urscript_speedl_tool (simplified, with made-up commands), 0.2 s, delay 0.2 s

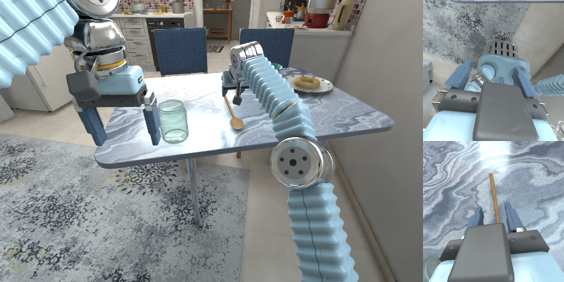R 74 303 706, -9 73 68, 99 0 12, 50. L -160 212 293, 0 100 0, 100 0 0, 94. Camera 391, -1 61 79, 100 1 0

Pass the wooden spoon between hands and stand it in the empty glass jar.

right: speedl(in_tool([-0.045, 0.002, 0.130, 0.01, -0.05, 0.01]), a=5)
right: rq_move(120)
left: speedl(in_tool([0.000, 0.000, 0.000, 0.00, 0.00, 0.00]), a=5)
left: rq_move(0)
